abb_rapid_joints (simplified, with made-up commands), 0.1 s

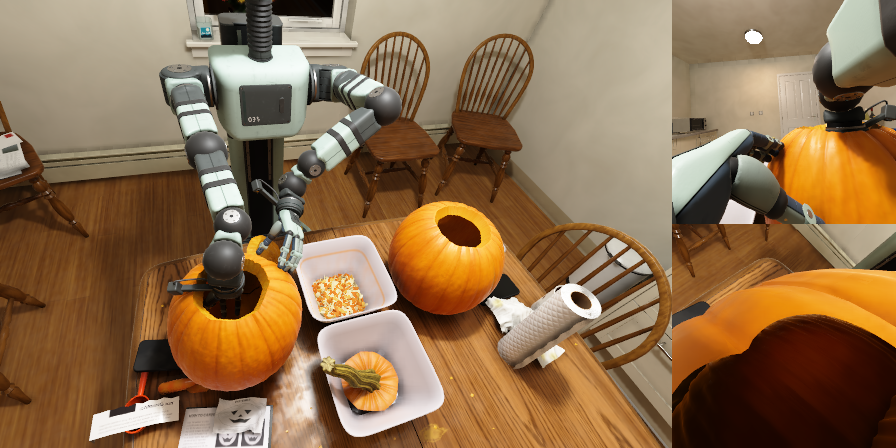R joints 96 -7 3 14 27 -83 172, 677 -197 130, 56 -14 -82, -81 15 -57, 24, tips 39 71 69, 18 83 105, 5 132 82, -10 84 102. L joints 110 10 56 103 15 63 6, 599 -81 226, 56 -65 -51, -82 -35 -46, 81, tips 13 10 103, 18 -89 104, 4 -89 105, -11 -90 102. Torso joints 673. Camera 1037 -161 843, -60 30 -74, 31 94 13
T_ROB_R: MoveAbsJ [96.1,-6.7,2.8,14.4,27.0,-83.0,171.9], v10, fine, tool0;
T_ROB_R: g_MoveTo 23.9;
T_ROB_R: Set_thumb [39.3,71.1,68.8];
T_ROB_R: Set_index [17.7,83.2,105.3];
T_ROB_R: Set_middle [4.6,132.0,82.0];
T_ROB_R: Set_ring [-10.5,83.7,102.3];
T_ROB_L: MoveAbsJ [109.7,10.3,56.3,103.0,14.8,63.4,5.9], v10, fine, tool0;
T_ROB_L: g_MoveTo 80.6;
T_ROB_L: Set_thumb [12.6,10.4,103.3];
T_ROB_L: Set_index [17.7,-89.0,104.3];
T_ROB_L: Set_middle [3.6,-88.8,105.4];
T_ROB_L: Set_ring [-10.6,-90.1,102.1];
Set_torso [673.4];

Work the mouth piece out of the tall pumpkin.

T_ROB_R: MoveAbsJ [96.1,-6.5,3.2,14.3,26.1,-83.0,170.7], v20, fine, tool0;
T_ROB_R: g_MoveTo 26.2;
T_ROB_R: Set_thumb [38.8,71.5,68.6];
T_ROB_R: Set_index [17.7,83.3,105.5];
T_ROB_R: Set_middle [4.6,137.0,74.0];
T_ROB_R: Set_ring [-10.6,83.9,102.2];
T_ROB_L: MoveAbsJ [109.8,10.3,56.3,102.8,14.8,63.1,5.8], v10, fine, tool0;
T_ROB_L: Set_thumb [12.6,10.3,103.3];
T_ROB_L: Set_middle [3.6,-87.4,105.9];
